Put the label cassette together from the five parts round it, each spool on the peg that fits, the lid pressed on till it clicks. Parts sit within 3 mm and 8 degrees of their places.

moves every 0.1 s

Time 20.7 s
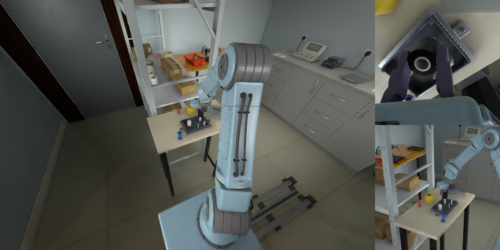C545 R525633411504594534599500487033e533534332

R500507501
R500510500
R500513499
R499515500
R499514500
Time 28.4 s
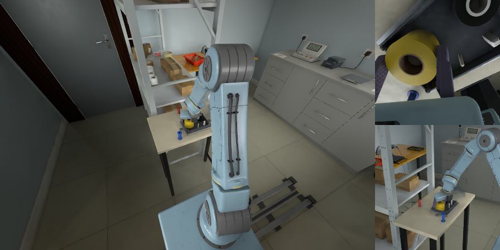C545 R510643401501593535600500497066e523534331

R500498500
R501491500
R502482501
R499472504
R494468510500501500468
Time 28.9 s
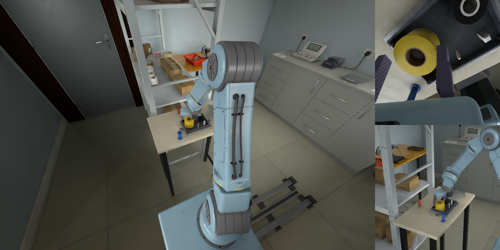C545 R510636401501593536600500497066e526532327

R484482523500502500500
R476500535500503500500
R471511541499503499500
R472510539500503500500
R473509537500503500500e479525529
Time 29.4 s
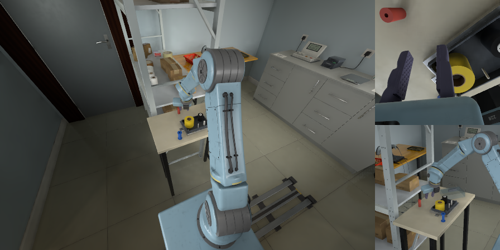C545 R498634419503594535600500492034e520539339

R476509534500503500500
R480507526
R489504517501501500500
R495501508
hold
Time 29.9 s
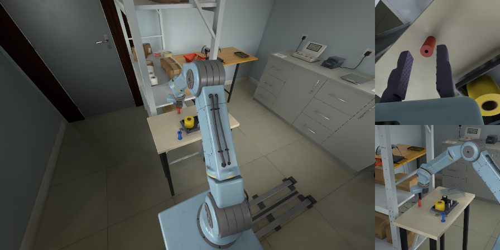C545 R490637431504594535599500488034e513548348

hold
R500500500
R500502500
R498509500
R497516500
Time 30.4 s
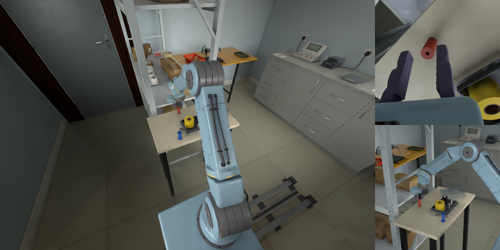C545 R489639431504594535599500488034e513549348

R496519500
R497517500
R498510500
hold
hold
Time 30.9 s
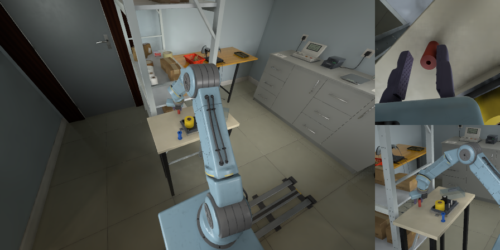C545 R488645431504594535599500488034e511552351

R501500500500500500467
hold
R500500500
hold
hold
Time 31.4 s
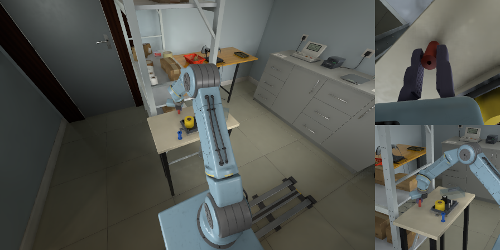C545 R488645431504594535599500488017e511552351

hold
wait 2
R502492498500501500500
R506483494
R512473487500502500500
R517468480500504500500
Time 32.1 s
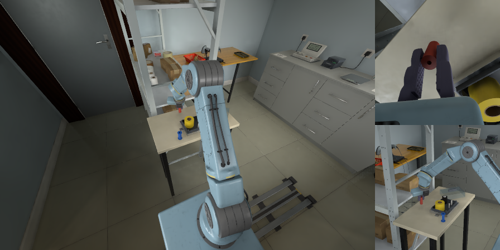C545 R491638428505594535599500487017e513547346

R522469474500505500500
R526473470499505500500
R529482467499506500500
R531491464500506500500
R533497463500507499500
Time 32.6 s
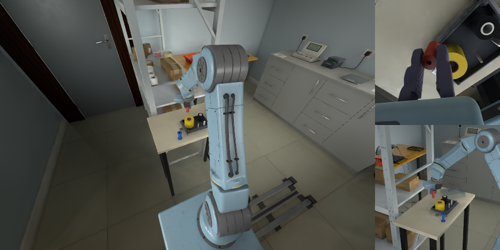C545 R505627411508594534597500477017e521533330

R533500463499507500500
R528505466499506500500
R525509471500505500500
R515513482500503500500
R506514493
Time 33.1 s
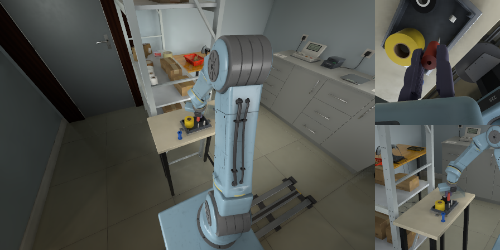C545 R519630395511594533594500467017e524527319

R501510499
hold
hold
hold
R500503500
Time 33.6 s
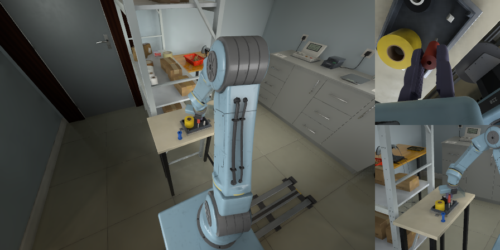C545 R519632395511594533594500467017e524528321

R500506500
R500509500
R500511500
R500515500
R500517500
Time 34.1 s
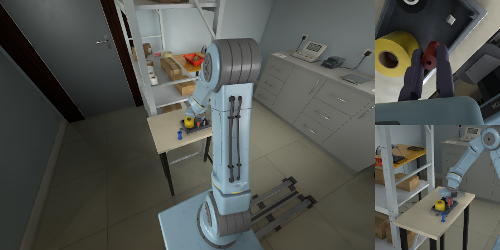C545 R519639395511594533594500467017e522530324

R499516500
R500512500
R500507500
hold
hold
R500501500500500499510
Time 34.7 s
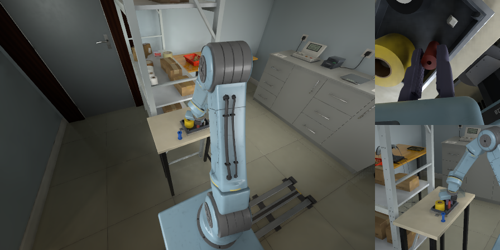C545 R519643395511594533594500467017e520532328

R500501500500500499508
hold
hold
R500495500
R501487500
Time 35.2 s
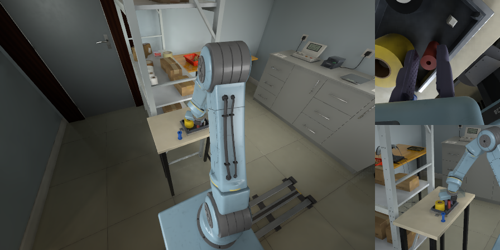C545 R519643395512594533594499467025e520532327

R500478498500499501500
R497472496499496501500
R491474493499492500516e507489479
R484485490499488500500
R480494487499485500500
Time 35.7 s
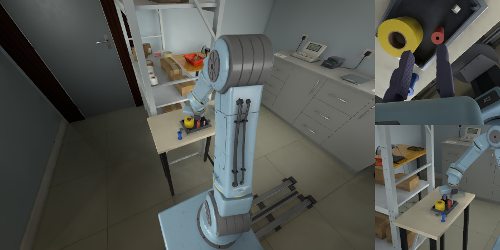C545 R515631392508594533598500478037e524527318

R481497486499484500500
R479498485499484500500
R475501483498484501500
R473505482499486501500
R472509480499489500500
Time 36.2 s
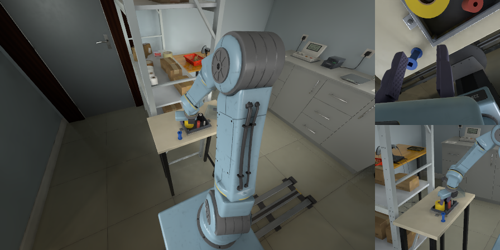C545 R503631383498595532600500507041e525525313

R474511481499493500500
R481510486
R490507492500499500500
R496503497
hold
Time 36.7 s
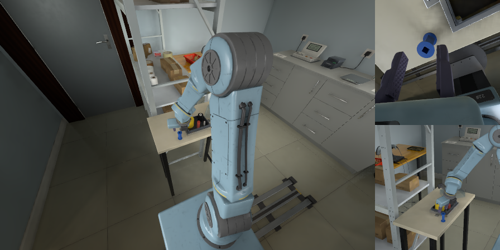C545 R494635377496595532599500514041e521525314

hold
hold
R499509500
R497518499
R496521499
R497517499
